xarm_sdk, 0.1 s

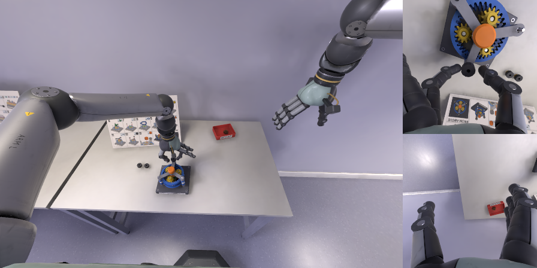R 528 -326 397, 0 0 -100, 0 100 0, 126, tips 0 -75 145, 23 74 147, 0 74 147, -23 74 147. L 552 153 119, -8 0 -100, -29 96 3, 30, tips 0 25 145, 23 -102 129, 0 -23 147, -23 -101 131. Base. Camera 138 2 744, 68 2 -73, 2 -100 0
right.set_servo_cartesian([528.3, -325.7, 396.5, -179.9, -0.1, 180.0])
right.set_gripper_position(850)
right.move_thumb(0.0, -75.3, 145.1)
right.move_index(23.0, 73.7, 146.7)
right.move_middle(0.0, 73.7, 146.7)
right.move_ring(-23.0, 73.7, 146.7)
left.set_servo_cartesian([552.0, 153.2, 119.0, 178.4, -4.5, -162.8])
left.set_gripper_position(205)
left.move_thumb(0.0, 24.7, 144.9)
left.move_index(23.0, -102.3, 129.2)
left.move_middle(0.0, -23.3, 146.8)
left.move_ring(-23.0, -101.2, 130.5)
base.move(0.0, 0.0, 0.0)

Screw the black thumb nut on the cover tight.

right.set_servo_cartesian([527.0, -327.0, 396.7, -180.0, -0.1, 179.9])
right.move_index(23.0, 73.6, 146.8)
right.move_middle(0.0, 73.6, 146.8)
left.set_servo_cartesian([551.1, 152.4, 119.8, 178.4, -4.4, -162.7])
left.set_gripper_position(197)
left.move_thumb(0.0, 24.1, 144.4)
left.move_middle(0.0, -22.7, 147.0)
left.move_ring(-23.0, -102.5, 129.2)
base.move(-0.4, -0.2, 0.0)
